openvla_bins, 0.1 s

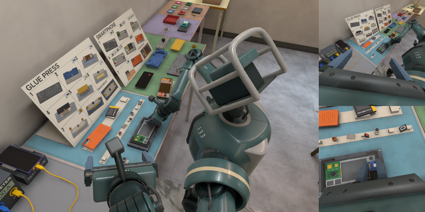R -52 76 1234, -54 39 75, 34 -72 61, 23. L -92 121 518, -28 -19 94, 96 -4 28, 110. Base. Camera 932, 4 -74 -67

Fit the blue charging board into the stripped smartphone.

128 129 129 128 128 128 48 128 128 128 128 128 128 255 128 128 128
